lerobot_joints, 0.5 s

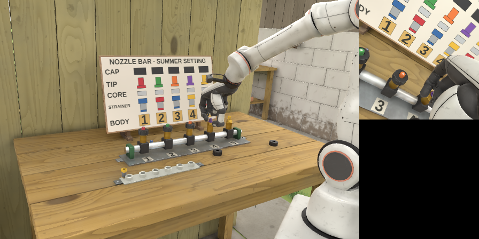R joints 24 -5 123 -25 29 18, 539 -224 114, 2 -2 -100, 81 -58 3, 27, tips 23 33 155, 23 100 156, 9 61 105, -14 57 94, -30 55 84. Torso joints 426. Base. Camera 77 825 467, 48 -83 -29, -86 -51 5
{"j1.pos": 24.1, "j2.pos": -5.1, "j3.pos": 123.5, "j4.pos": -25.5, "j5.pos": 28.7, "j6.pos": 18.3, "grip.pos": 20, "thumb_x.pos": 23.0, "thumb_y.pos": 32.7, "thumb_z.pos": 154.6, "index_x.pos": 23.4, "index_y.pos": 100.3, "index_z.pos": 155.9, "middle_x.pos": 9.1, "middle_y.pos": 61.3, "middle_z.pos": 105.3, "ring_x.pos": -14.3, "ring_y.pos": 56.8, "ring_z.pos": 94.1, "little_x.pos": -30.3, "little_y.pos": 55.3, "little_z.pos": 84.5, "t1.pos": 426.1, "forward.pos": 0.0, "left.pos": 0.0, "turn_left.pos": 0.0}

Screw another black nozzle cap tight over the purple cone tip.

{"j1.pos": 32.3, "j2.pos": -6.4, "j3.pos": 128.1, "j4.pos": 15.9, "j5.pos": 25.5, "j6.pos": -38.2, "grip.pos": 20, "thumb_x.pos": 22.4, "thumb_y.pos": 32.0, "thumb_z.pos": 154.8, "index_x.pos": 23.1, "index_y.pos": 100.2, "index_z.pos": 155.9, "middle_x.pos": 9.1, "middle_y.pos": 61.3, "middle_z.pos": 105.4, "ring_x.pos": -14.4, "ring_y.pos": 56.9, "ring_z.pos": 93.5, "little_x.pos": -30.2, "little_y.pos": 55.8, "little_z.pos": 84.2, "t1.pos": 426.1, "forward.pos": 0.0, "left.pos": -0.1, "turn_left.pos": 0.0}
